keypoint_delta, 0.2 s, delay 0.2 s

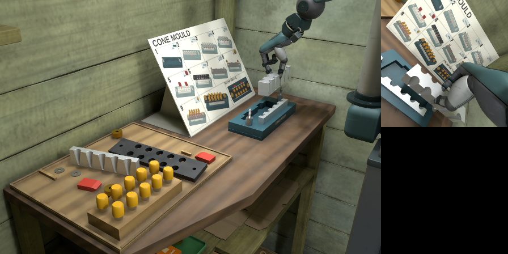R 263 375 1149, 16 99 5, -80 10 59, 7, tips 15 26 124, 17 52 125, 7 45 64. Base. Camera 515, 0 44 90, 100 -1 0

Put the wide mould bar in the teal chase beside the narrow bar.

R476495461480503497492500489t504532488i506469481m500500500 B500500500
